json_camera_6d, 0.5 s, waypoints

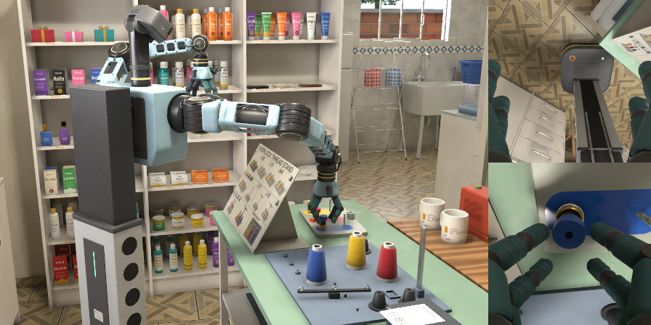R 274 188 1773, 0 97 24, 99 -3 11, 33, tips 18 -25 131, 19 25 131, -19 24 131, -19 -24 131. L -167 -246 2068, 0 97 24, 77 15 -62, 112, tips 19 66 131, 19 -66 131, -19 -66 131, -19 66 131. Base. Camera 672, -1 -97 -24
{"right": {"position": [0.274, 0.188, 1.773], "rotation": [-0.110, -0.238, 0.965, 0.994, -0.029, 0.106], "gripper": 0.033, "thumb": [0.018, -0.025, 0.131], "index": [0.019, 0.025, 0.131], "middle": [-0.019, 0.024, 0.131], "ring": [-0.019, -0.024, 0.131]}, "left": {"position": [-0.167, -0.246, 2.068], "rotation": [0.640, -0.186, 0.746, 0.769, 0.149, -0.622], "gripper": 0.112, "thumb": [0.019, 0.066, 0.131], "index": [0.019, -0.066, 0.131], "middle": [-0.019, -0.066, 0.131], "ring": [-0.019, 0.066, 0.131]}, "base": [0.000, 0.000, 0.000]}

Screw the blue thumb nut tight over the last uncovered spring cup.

{"right": {"position": [0.290, 0.184, 1.786], "rotation": [-0.966, -0.051, 0.253, 0.258, -0.232, 0.938], "gripper": 0.033, "thumb": [0.018, -0.025, 0.131], "index": [0.019, 0.025, 0.131], "middle": [-0.019, 0.024, 0.131], "ring": [-0.019, -0.024, 0.131]}, "left": {"position": [-0.167, -0.245, 2.068], "rotation": [0.640, -0.185, 0.746, 0.769, 0.149, -0.622], "gripper": 0.112, "thumb": [0.019, 0.066, 0.131], "index": [0.019, -0.066, 0.131], "middle": [-0.019, -0.066, 0.131], "ring": [-0.019, 0.066, 0.131]}, "base": [0.000, 0.000, 0.000]}
